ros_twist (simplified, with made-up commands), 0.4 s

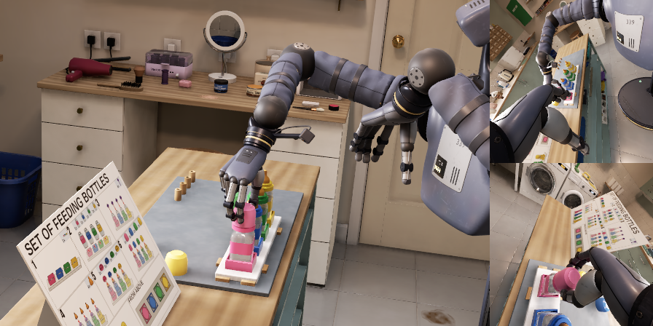R 539 -85 146, 1 0 -100, 74 67 1, 40, tips 14 18 124, 24 73 126, 5 73 125, -10 43 56, -22 42 51. L 370 200 343, 0 0 -100, -9 100 0, 96, tips 15 12 123, 21 -106 124, 4 -106 125, -13 -107 122, -28 -104 102. Camera 1022 1429 784, -29 -91 -32, -96 28 7

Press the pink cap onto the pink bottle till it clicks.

right_twist: {linear: {x: 0.000, y: -0.001, z: 0.009}, angular: {x: 0.00, y: 0.00, z: 0.00}}
right_gripper: {position: 0.025}
right_thumb: {thumb_x: 0.000, thumb_y: 0.000, thumb_z: 0.000}
right_index: {index_x: 0.000, index_y: 0.000, index_z: 0.000}
right_middle: {middle_x: 0.000, middle_y: 0.000, middle_z: 0.000}
right_ring: {ring_x: 0.000, ring_y: 0.000, ring_z: 0.000}
right_little: {little_x: 0.000, little_y: 0.000, little_z: 0.000}
left_twist: {linear: {x: 0.000, y: 0.000, z: 0.000}, angular: {x: 0.00, y: 0.00, z: 0.00}}
left_gripper: {position: 0.096}
left_thumb: {thumb_x: 0.000, thumb_y: 0.000, thumb_z: 0.000}
left_index: {index_x: 0.000, index_y: 0.000, index_z: 0.000}
left_middle: {middle_x: 0.000, middle_y: 0.000, middle_z: 0.000}
left_ring: {ring_x: 0.000, ring_y: 0.000, ring_z: 0.000}
left_little: {little_x: 0.000, little_y: 0.000, little_z: 0.000}
